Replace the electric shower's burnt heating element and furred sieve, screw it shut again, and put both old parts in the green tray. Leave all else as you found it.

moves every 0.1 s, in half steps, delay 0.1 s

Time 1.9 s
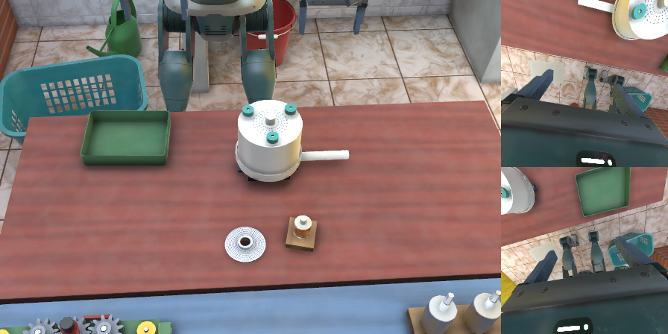C552 R452684500500600500400500498110e384642530 L546695503500600500400500498110e590633564

hold
B502502499
B508506497
B517513494
B526519491
B534525489
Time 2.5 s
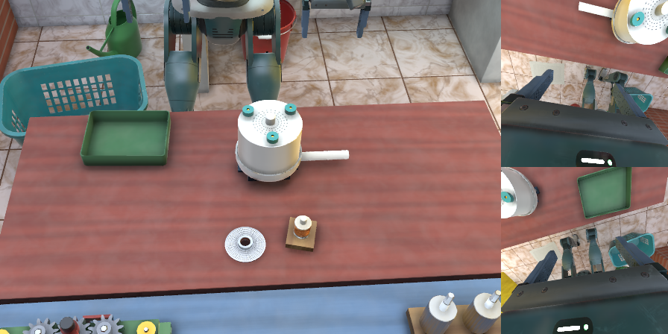C552 R454684497501600499400501499110e386642528 L548694498500600500400500499110e592633560

B540530487
B543533485
B546535484
B548536483
B548536483
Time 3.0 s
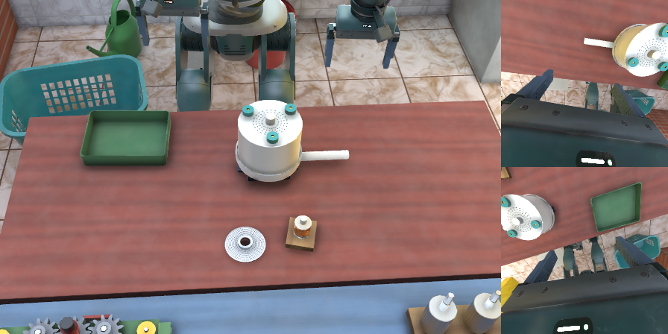C552 R467684474500600499400500505110e402642508 L561694470500600500400500505110e609633528

B545533484
B541531486
B536527488
B529522490
B522516492
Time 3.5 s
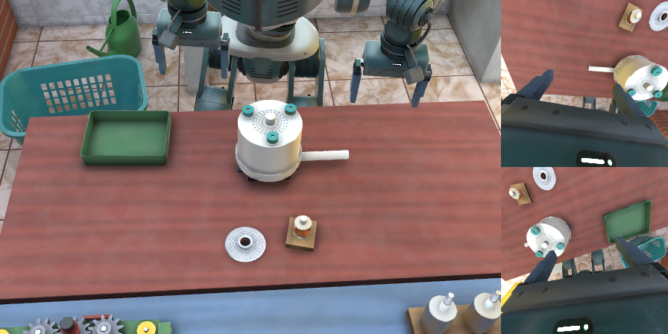C552 R477684454500600500400500510110e413642492 L570695446500600500400500510110e621633501

B513509495
hold
hold
hold
hold
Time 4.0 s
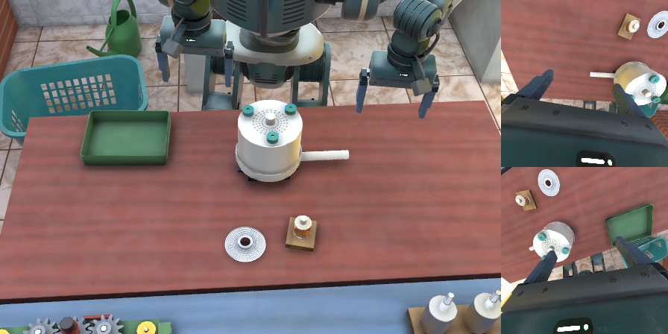C552 R477684451500600500401500511110e414642489 L570694442500600500401500511110e622633497

hold
hold
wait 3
L501500496497500503500
L504502491493500506500
L506502488490500511500e518508516
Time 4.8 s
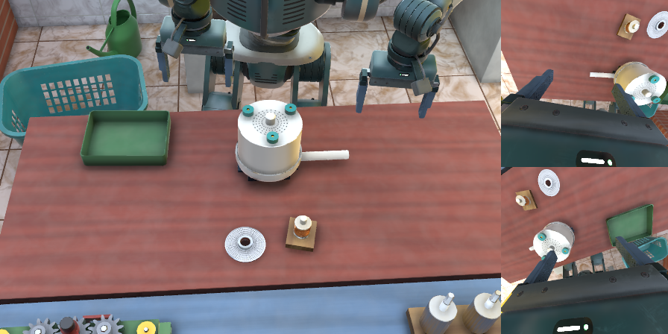C552 R478684451500600500401500511110e414642489 L571695442499600499401500511110e622633497

L505502487485500514500e521510522
L506500482481500517500e525514527
L505500478480500519500e529522528
L505498476476502522500e534528531
L502496473470502523500e537534535
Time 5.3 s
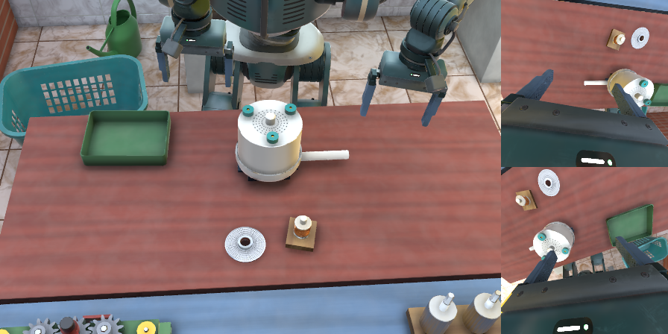C552 R478684451500600500401500511110e414642489 L572695437487598486401488512110e628637503

L498492472467502526500e537538537
L493488471464504531500e539548536
L489480470460506532500e539556536
L483474471456508533500e537564535
L479464470450510534500e534570533
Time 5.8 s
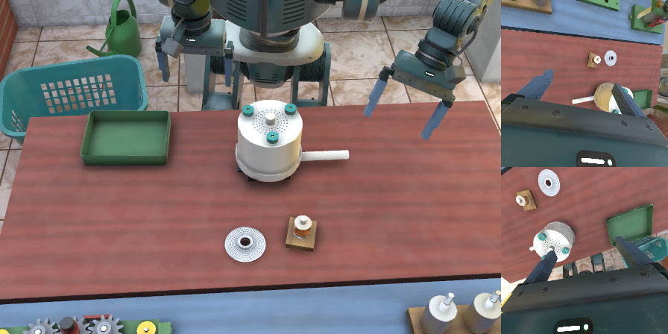C552 R478684451500600500401500511110e414642489 L571692430462583459407469521110e638648512

L476452469446510533500e531574526
L478436468437510531500e525580521
L485422469427512523500e521580518
L493408469414512512500e515578511
L501396469403508500500e508570500
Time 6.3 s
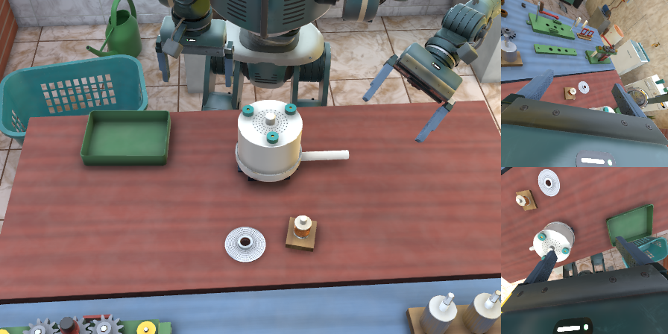C552 R478684451500600500401500511110e414642489 L566678422439540432421463549110e646667518

L507392476398502487500e503558493
Re500500502 L511396487398498474500e500546490
Re500496502 L510402500397494464500e499536486
L503410514396492460500e498534482
L492418527395492455500
